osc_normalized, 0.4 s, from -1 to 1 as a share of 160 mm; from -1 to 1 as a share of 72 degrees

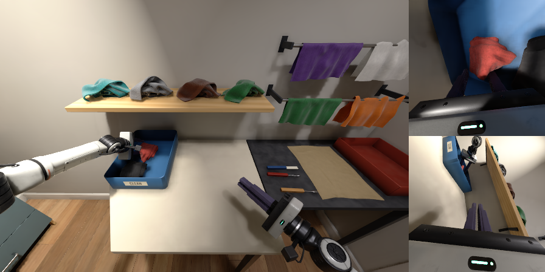R 440 -139 144, 78 63 0, 24 -30 92, 7. L 743 367 45, 72 -1 -69, -69 0 -72, 52. Base. Head 0 38. Camera 156 0 577, 79 0 -61, 0 -100 0

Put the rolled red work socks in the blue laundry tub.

[0.000, 0.000, 0.000, 0.000, 0.000, 0.000, 0.87, -0.043, 0.011, 0.019, 0.000, 0.000, 0.000, 0.18, 0.000, 0.000, 0.000, 0.000, 0.000]
